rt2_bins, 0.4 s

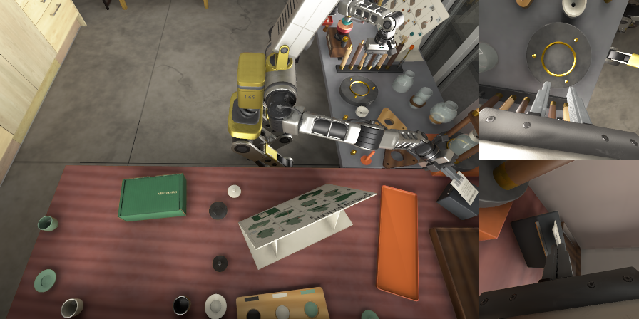R 737 -360 116, 76 -55 -34, 26 -22 94, 0. L 486 189 172, 0 0 -100, -100 0 0, 30. Base. Camera -47 -793 1014, -5 46 -89, 100 7 -3

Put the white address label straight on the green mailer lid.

0 79 163 171 128 128 128 254 128 128 128 128 128 128 186 128 128 128
